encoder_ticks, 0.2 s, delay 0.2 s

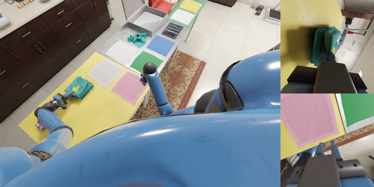R joints -5 1 118 -1 -109 -24, 456 -183 947, 17 0 -98, 48 -87 8, 26. L joints 42 26 49 67 -81 -13, 585 397 883, 65 -64 -41, 29 -29 91, 6. Torso joints 740. Base. Camera 87 -18 1647, 38 -13 -91, -31 -95 0
1986,2058,3389,2037,810,1775,26,2526,2338,2602,2813,1129,1898,6,740,0,0,2048

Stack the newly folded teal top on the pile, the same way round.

1986,2058,3389,2037,810,1775,26,2529,2341,2589,2820,1129,1886,0,740,0,0,2048
